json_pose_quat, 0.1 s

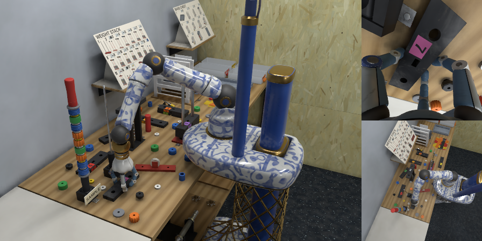R 366 361 15, 1 0 -100, -100 -1 -1, 50, tips 0 -44 147, 16 21 144, -20 20 143. Base. Camera -392 1320 955, 40 -79 -46, -89 -45 0
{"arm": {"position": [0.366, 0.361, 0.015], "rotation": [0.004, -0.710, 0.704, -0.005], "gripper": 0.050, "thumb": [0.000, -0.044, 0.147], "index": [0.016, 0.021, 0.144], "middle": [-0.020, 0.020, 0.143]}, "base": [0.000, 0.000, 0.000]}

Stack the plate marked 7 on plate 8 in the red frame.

{"arm": {"position": [0.366, 0.362, 0.022], "rotation": [0.005, -0.711, 0.704, -0.005], "gripper": 0.035, "thumb": [0.000, -0.015, 0.138], "index": [0.002, -0.002, 0.133], "middle": [-0.010, 0.002, 0.137]}}
